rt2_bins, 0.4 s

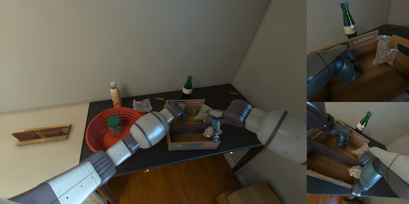R 646 -206 882, -13 -5 -99, 98 12 -13, 116, tips 22 -10 153, 30 126 155, 6 127 154. L 782 -61 781, 6 -34 -94, -99 -17 0, 0, tips 18 -49 149, 31 -63 154, 4 -62 152. Base. Head 12 44. Camera 139 18 1528, 70 15 -69, 21 -98 0

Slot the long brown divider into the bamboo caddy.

0 128 128 128 128 128 128 17 128 128 128 128 128 128 128 128 129 128 128 128 128 128 128 255 129 114 123 127 137 124 129 133 125 128 128 128 128 128
